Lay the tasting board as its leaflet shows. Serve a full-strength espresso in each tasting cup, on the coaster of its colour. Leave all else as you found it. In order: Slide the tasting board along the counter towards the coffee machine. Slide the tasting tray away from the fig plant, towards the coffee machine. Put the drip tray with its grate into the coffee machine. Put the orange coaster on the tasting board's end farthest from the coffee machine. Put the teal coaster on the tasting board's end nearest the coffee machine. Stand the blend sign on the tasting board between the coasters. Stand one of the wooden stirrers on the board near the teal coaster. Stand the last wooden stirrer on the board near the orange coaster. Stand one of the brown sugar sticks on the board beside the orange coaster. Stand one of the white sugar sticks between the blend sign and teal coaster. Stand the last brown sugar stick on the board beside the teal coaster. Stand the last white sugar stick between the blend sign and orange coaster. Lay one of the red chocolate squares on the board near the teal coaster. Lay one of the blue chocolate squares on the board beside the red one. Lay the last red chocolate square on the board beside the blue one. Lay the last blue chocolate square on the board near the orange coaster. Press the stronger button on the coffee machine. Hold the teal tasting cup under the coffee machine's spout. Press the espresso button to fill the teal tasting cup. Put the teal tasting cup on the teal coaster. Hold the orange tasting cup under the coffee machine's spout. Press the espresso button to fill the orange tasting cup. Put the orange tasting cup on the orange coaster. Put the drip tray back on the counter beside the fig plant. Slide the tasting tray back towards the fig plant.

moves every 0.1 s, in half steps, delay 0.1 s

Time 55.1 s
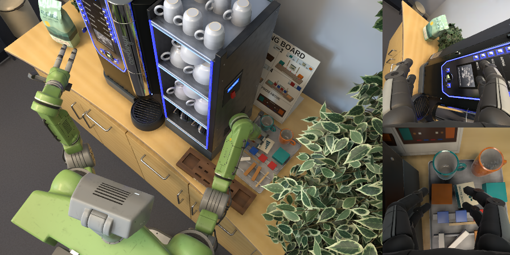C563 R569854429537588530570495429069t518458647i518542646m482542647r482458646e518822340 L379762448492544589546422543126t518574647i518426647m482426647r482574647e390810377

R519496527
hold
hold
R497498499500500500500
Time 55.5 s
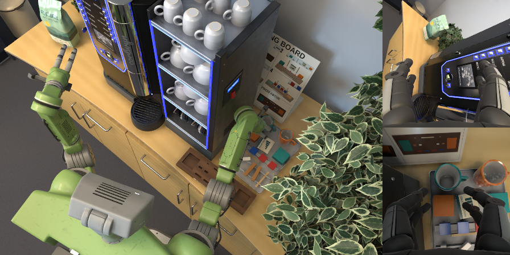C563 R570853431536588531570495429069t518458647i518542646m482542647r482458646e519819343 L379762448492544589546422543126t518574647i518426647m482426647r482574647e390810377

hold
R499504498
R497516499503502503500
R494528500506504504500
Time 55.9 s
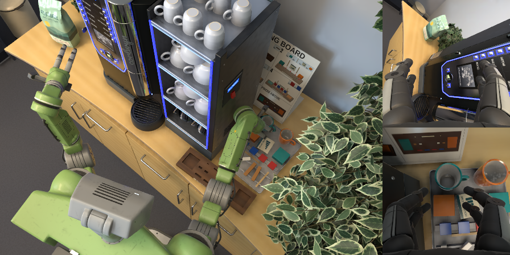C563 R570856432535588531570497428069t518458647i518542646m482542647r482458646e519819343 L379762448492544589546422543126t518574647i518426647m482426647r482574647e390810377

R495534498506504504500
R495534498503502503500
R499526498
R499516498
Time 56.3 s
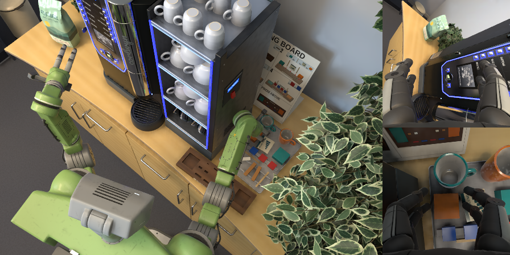C563 R569863432534588532569500427069t518458647i518542646m482542647r482458646e519823342 L379762448492544589546422543126t518574647i518426647m482426647r482574647e390810377

hold
hold
R501500497
R501500497
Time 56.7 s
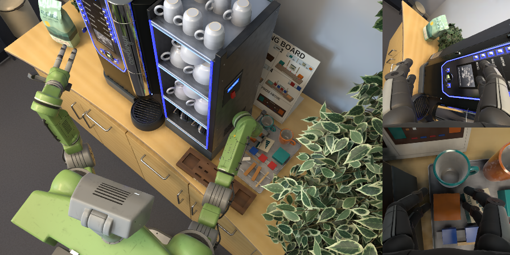C563 R569863432534588532569500427069t518458647i518542646m482542647r482458646e519823342 L379762448492544589546422543126t518574647i518426647m482426647r482574647e390810377

Ri500499500r500501500
Rt500506500i500495500m500494500r500506500
Rt500510500m500490500r500510500
Rt500505500i500495500m500495500r500505500
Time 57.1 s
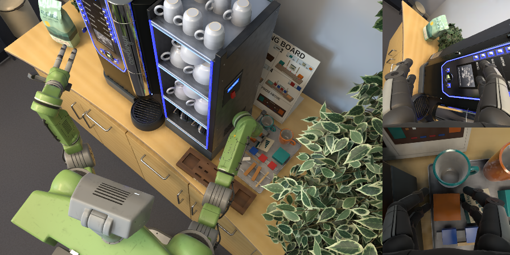C563 R569863432534588532569500427060t518463647i518539646m482538647r482462646e519823342 L379762448492544589546422543126t518574647i518426647m482426647r482574647e390810377

Rt500505500i500495500m500495500r500501500
Ri500495500m500499500r500498500
Rt500501500i500498500m500497500r500502500
Rt500504499i500493499m500491498r500510499
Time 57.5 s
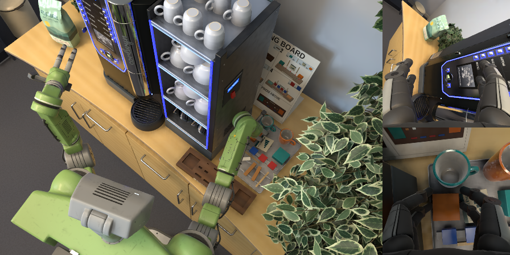C563 R569863432534588532569500427051t518467647i518534646m482535647r482463647e519823342 L379762448492544589546422543126t518574647i518426647m482426647r482574647e390810377

Rt500509498i500486497m500484496r500518497
R500490494t500511497i500484496m500481495r500520496
R499474492t500496501i500504501m500498500r500504500
R495468476r500505500
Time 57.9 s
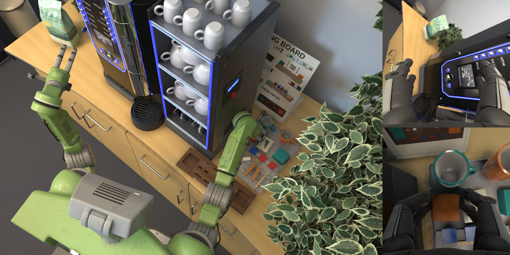C563 R569861431534588532569500427031t518475645i518522644m482534646r482464647e519823341 L379762448492544589546422543126t518574647i518426647m482426647r482574647e390810377

R489474453498498501500t500493502
R482480430498496501500m500496500r500506500
R478482412498496501500m500495500r500507499
R476486402496496501500m500494500r500507499
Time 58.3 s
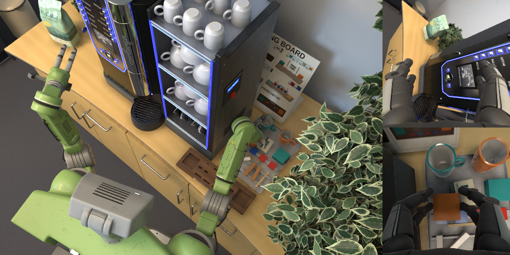C563 R564856415533588533571499429048t518468647i518532646m482536647r482465647e516829331 L379762448492544589546422543126t518574647i518426647m482426647r482574647e390810377

R474490397496494501500m500493499r500507499
R473494395496494500500m500492499r500508499
R473498393496494500500
R471500395494496502500m500491499r500509499
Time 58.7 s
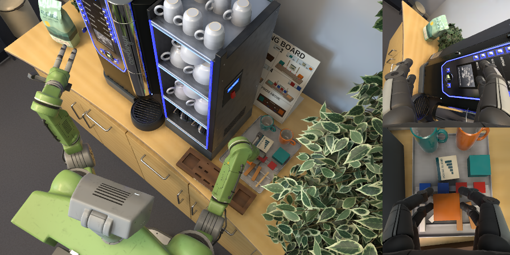C563 R559855396533589533574498432048t518468647i518532646m482536647r482466647e510836314 L379762448492544589546422543126t518574647i518426647m482426647r482574647e390810377

R473500395494496502500m500490499
R473498395494494500500
R473498395496494500500m500489498r500510498
R475496400496496501500
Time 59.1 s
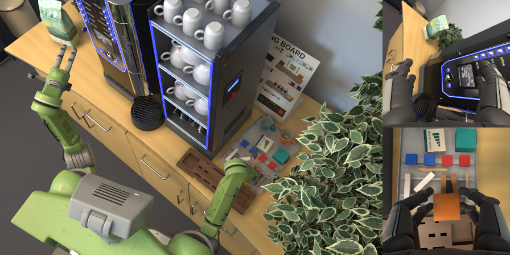C563 R552854371531589533577497436048t518468647i518532646m482535647r482465647e502839296 L379762448492544589546422543126t518574647i518426647m482426647r482574647e390810377

R478496412496496501500m500488498r500511498
R482500430
R487506447496498501500r500512498
R492508469m500487497
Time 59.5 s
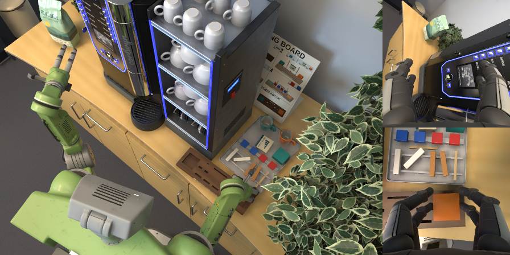C563 R549855358530590532578496438048t518468647i518532646m482535647r482465647e495840284 L379762448491544589546422543126t518574647i518426647m482426647r482574647e390810377

R497504486r500513497
Rm500486497
Rm500486497r500514497
hold
